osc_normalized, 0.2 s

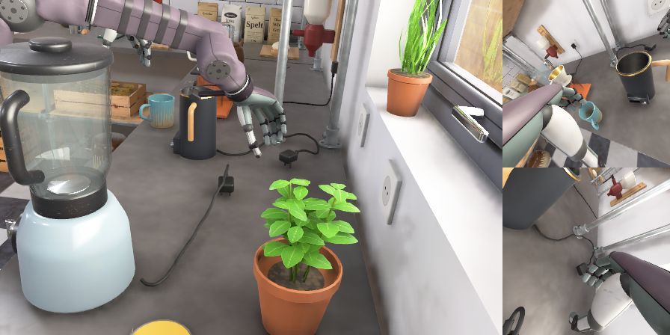R 702 -524 998, 19 -34 -92, 89 46 2, 59, tips 15 5 140, 21 79 140, 4 79 140, -12 81 136, -27 83 121. L 554 -111 1113, 0 0 -100, -100 0 0, 114, tips 15 24 137, 21 -109 141, 4 -109 141, -13 -110 136, -28 -111 118. Camera 66 -1204 1390, 60 67 -44, 77 -64 7

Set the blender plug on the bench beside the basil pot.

[-0.099, 0.000, 0.014, 0.162, 0.028, -0.153, -0.05, 0.000, 0.000, 0.000, 0.000, 0.000, 0.000, 0.000, 0.000, 0.000, 0.000, 0.000, 0.000, 0.000, 0.000, 0.000, 0.000, 0.000, 0.000, 0.000, 0.000, 0.000, -1.00, 0.000, 0.000, 0.000, 0.000, 0.000, 0.000, 0.000, 0.000, 0.000, 0.000, 0.000, 0.000, 0.000, 0.000, 0.000]
